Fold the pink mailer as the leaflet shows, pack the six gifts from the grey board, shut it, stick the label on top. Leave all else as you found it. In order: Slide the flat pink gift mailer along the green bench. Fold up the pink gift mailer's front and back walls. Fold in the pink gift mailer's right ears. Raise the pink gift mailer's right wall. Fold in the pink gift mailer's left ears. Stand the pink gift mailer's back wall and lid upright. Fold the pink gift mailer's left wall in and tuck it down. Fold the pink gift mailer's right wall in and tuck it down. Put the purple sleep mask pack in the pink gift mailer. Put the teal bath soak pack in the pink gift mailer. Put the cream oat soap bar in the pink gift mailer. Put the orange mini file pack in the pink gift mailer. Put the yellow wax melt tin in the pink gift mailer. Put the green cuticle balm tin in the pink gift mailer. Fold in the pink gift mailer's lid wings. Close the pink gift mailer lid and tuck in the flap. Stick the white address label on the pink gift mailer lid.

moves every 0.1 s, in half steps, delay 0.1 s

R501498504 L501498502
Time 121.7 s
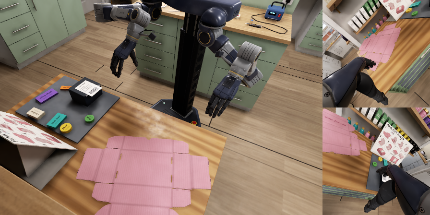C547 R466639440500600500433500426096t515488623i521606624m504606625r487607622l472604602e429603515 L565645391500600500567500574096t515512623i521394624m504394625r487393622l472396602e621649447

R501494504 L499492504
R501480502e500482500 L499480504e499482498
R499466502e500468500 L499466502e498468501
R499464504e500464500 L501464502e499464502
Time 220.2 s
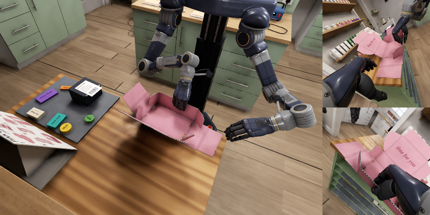C547 R536677414497600491474491404000t515535624i520551625m504547625r488546620l473549610e487667483 L588664366469595508595531504084t519501625i521401625m504403625r487403622l473404606e647656426

Lt550427468i504461477m501457487r497473492l493485491
Lt515421454i504471480m501460482r496465484l490479484
Rt498515495i500488495m501499499r500501500 Lt485440462r497474485l491481484
Lt481469480i501494494m500490491r498487490
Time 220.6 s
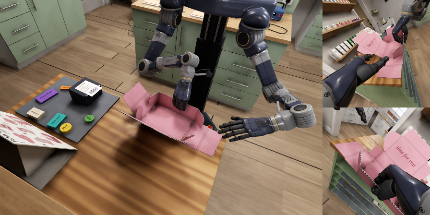C547 R536677414498600491474491404000t515535624i520551625m504547625r488546620l473549610e488667483 L588664366469595508595531504043t574417587i526362603m504356611r484369610l465388597e647656426

Lt492493497i501498498m500498498l497495494
Lt498505507i501506506m500524514r500507506l499500499
Lt492511513i502515513m500580514r503551518l502523514
Lt483516515i502521516m501603473r506593493l511564509
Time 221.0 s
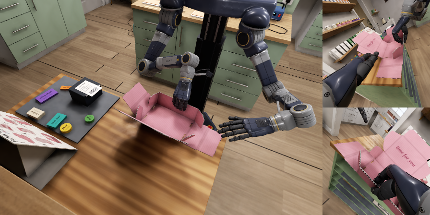C547 R536676414497600491474491404000t516535624i521551625m505548624r488547620l473549610e488667483 L588664366469595508595531504022t559402581i527363604m504368618r483367609l461382591e647656426

Lt477516511i501522514m501575445r506586452l516579475
Lt482512506i500515508m501527451r501544439l511553453
Lt491507503i500509504r501508463l507516459
Lt498502499m500500493l503499482
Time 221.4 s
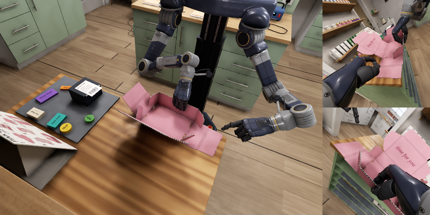C547 R536676414497600491474491404000t516535624i521551625m505548624r488547620l473549610e488667483 L588664366469595508595531504000t534420595i529387620m505460571r489463565l477464565e647656426

Lt500501499i500502501m500499494r501500496l501499494
L490506499497494499500
L475518489496482500500
R499498503 L455536477494464501500t499501500
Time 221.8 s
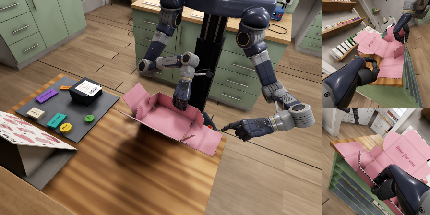C547 R536676414497600491474491404000t516535624i521551625m505548624r488547620l473549610e488667483 L586665365469595505595531507000t534421594i529390621m505459564r490463559l478463555e647656427

L435554465489446501500
Rm500499500r499501500 L433568466489446501500
L447574475491456500500e464546550
L468572488494472501500e473534542
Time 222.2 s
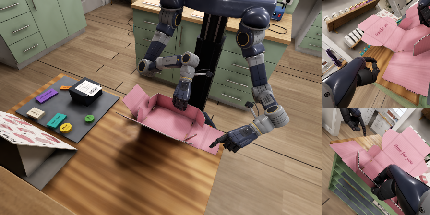C547 R536676414498600491474491404000t515535624i521550625m504548625r488547620l473549610e488666483 L574678357469594489586533539000t533422594i529390621m505459564r490463558l478463555e640666435

L488564500496488500500e481526536
L502548508e488518527
L507526512498498501500e494512522
L510510515
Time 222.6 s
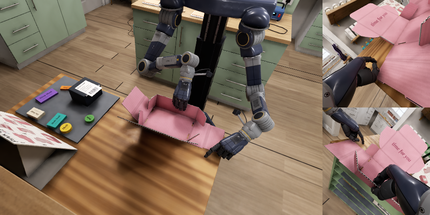C547 R536676414498600491474491404000t515535624i521550625m504549625r487548620l473549610e488667482 L572690357470594484582534545000t533422594i529390621m505459564r490463558l478463555e636672443

L517502518
L519500517
L522500515i500502501
L521500513
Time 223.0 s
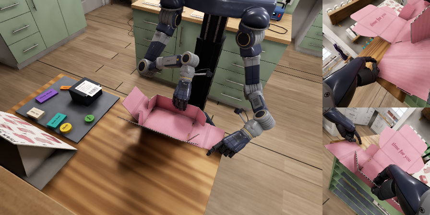C547 R536676414498600491474491404000t515535624i521550625m504549625r487548620l473549610e487667482 L575691360470594483582535546000t533422594i529389621m505459564r490463558l478463555e635674448

L515500510
L508494507i500503501
L505486504
L508470507499502498500
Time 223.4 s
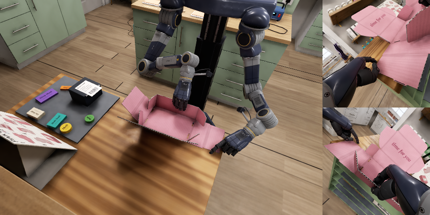C547 R536676414498600491474491404000t515535624i521550625m504549625r487548620l473549610e487667482 L578690361470594483582535546000t533422594i529390622m505459564r490463558l478463555e635675450

L517446518496506497500i500499500
L534440541492514498500
L555452566486524496500
L568470586481532495500e507508549
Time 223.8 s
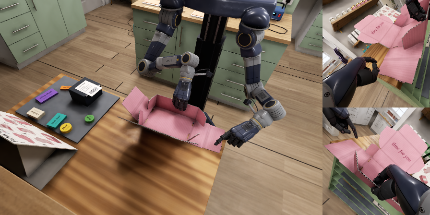C547 R536676413498600491474491404000t515535624i521550625m504549625r487548620l473549610e487667482 L584680367470594481586535538000t533422594i529390622m505459564r490463558l478463555e637674450

L573484594478536494500
L565490585481534495500
L548494562486526496500
L528498537494516497500
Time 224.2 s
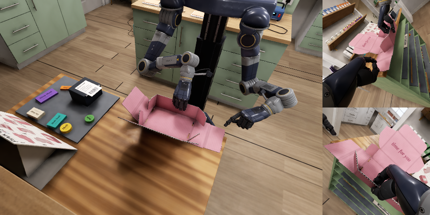C547 R536676414498600491474491404000t515535624i521550625m504549625r487548620l473549610e487666483 L599676385469591474593535510000t533422594i529390622m505459564r490463558l478463555e636677462

L510500517499508498500
hold
hold
hold
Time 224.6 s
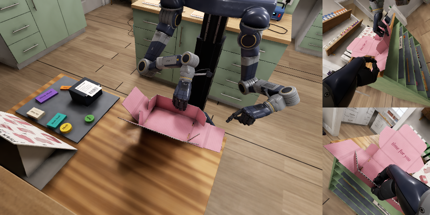C547 R536676414498600492474491404000t515535624i521550625m504549625r487548620l473549610e487666483 L601676389468591474594534505000t533422594i529390622m505459564r490463558l478463555e635677464

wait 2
R498498505
hold
Rt500515495
hold
L501498502
Rt500512496i499490496
R500500504t500505499i499496499m500499500 L499498503
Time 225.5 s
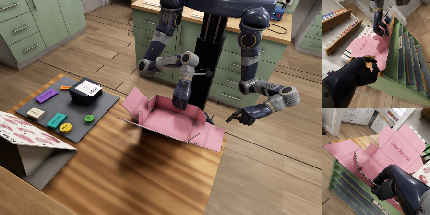C547 R536676414498600491474491404000t515535624i521550625m504549625r487548620l473549610e487667483 L601676388468591474594534505000t533422594i529390622m505459564r490463558l478463555e636677464

Rt500499500i500501500m500501500
R498500505t500498500i500502500m500502500r500502500l500502500
R499502507t500498500i501506501m500503500r500504500l500504500
R500502504498500501500t500498499i500506500m500505500r500505500l500505500
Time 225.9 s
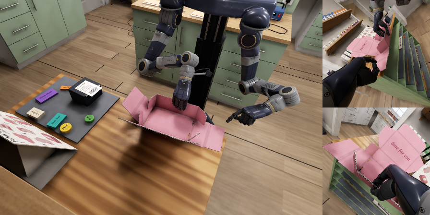C547 R536676414498600491474491404003t516532625i521549625m504550625r487549620l473550610e487667483 L601676389468591474594534505000t533422594i529390622m505459564r490463558l478463555e636677464

R498502501t499491499i501518499m500513499r500511500l500516500
R497500499496502500500t499483500i500524498m500518500r500521501l499519500
R498500501492504502500t500477500i500523500m500525500r500524502l501522501
R498502501489504504500t500485501i499518501m500520501l500517500
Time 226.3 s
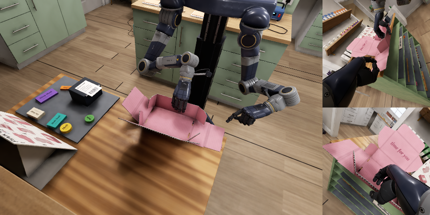C547 R535677414497599489473488404033t515520624i522570625m504566625r487566621l472568610e488667484 L601676388468591474594534505000t533422594i529390622m505459564r490463558l478463555e636677464

R498502501489504504500t500494500m500513500r500513500l501512499
R498502501488504502500l500508499
R500502500488504502500e498504508
R500502500489506504500t500501500
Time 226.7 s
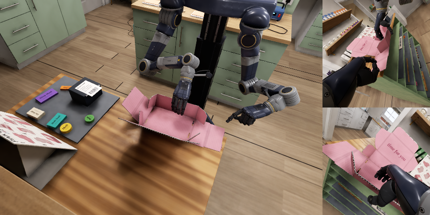C547 R535678414494598480471479407058t515510624i521583626m504583625r487583622l473585610e488669488 L601676389468591474594534505000t533422594i529390622m505459564r490463558l478463555e636677464

R497500499489506504500
R498500501489504504500
R498500501489504504500
R499500503489504504500
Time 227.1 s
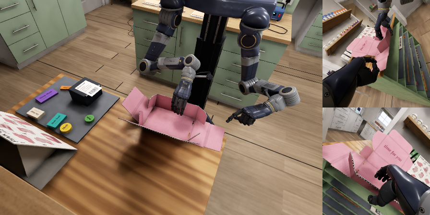C547 R535678413490595472468470410058t515510624i521583626m504583625r487584622l473586610e488670489 L601676388468591474594534505000t533422594i529390622m505459564r490463558l478463555e636678463

R499500503490504503500
R498500501490504503500
R497500499493504504500
R494500501495502503500
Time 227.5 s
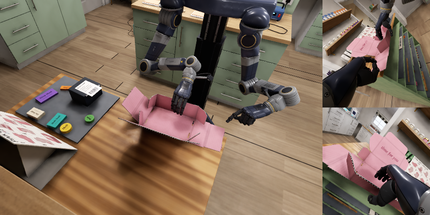C547 R534678412486593465466463414058t515510624i521583626m504583625r487584622l473586610e488671491 L601676389468591474594534505000t533422594i529390622m505459564r490463558l478463555e636678463

R486502503
R473508508497500499500
R459512513496500500500e475500546
R453516515497500502500e468494550
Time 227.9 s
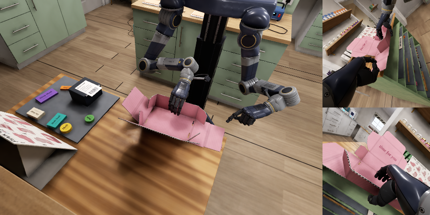C547 R530679413485592463466460415058t515510624i521583626m504583625r487584622l473586610e487672495 L601676388468591474594534505000t533422594i529390622m505459564r490463558l478463555e636678463

R455518514497500502500e466490546
R463522511
R472528507
R484532500
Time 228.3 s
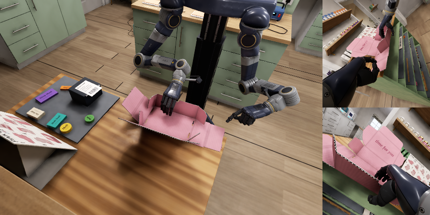C547 R521684415485591461467458416058t515510624i521583626m504583625r487584622l473586610e479670505 L601676389468591474594534505000t533422594i529390622m505459564r490463558l478463555e636677464

R494532497
R496526497
R497526499
R496524497
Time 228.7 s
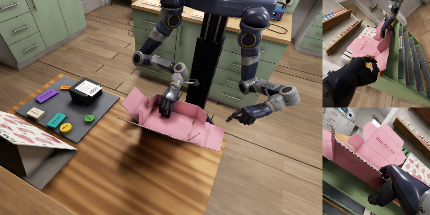C547 R520688415484590459467456416059t515510624i521584626m504585624r487584622l473586610e477669508 L602676389468591474594534505000t533422594i529390622m505459564r490463558l478463555e636677464

Rm500498502
R495522496m500497502
Ri501498500m500497503
Rm500497503
L503512510498492501500
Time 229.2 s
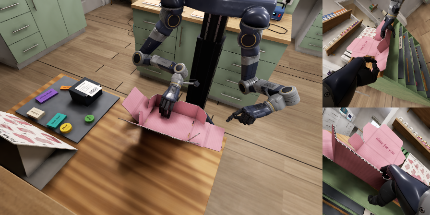C547 R520688414483589458467455417059t515510624i521584625m504585624r487584622l473586610e477669508 L601676389468591474594534505000t533422594i529390622m505459564r490463558l478463555e636677464

Rm500497503 L506530524497482502500
L505550529496478505500
L502568529496476505500
Rm499497503 L497572515498482501500
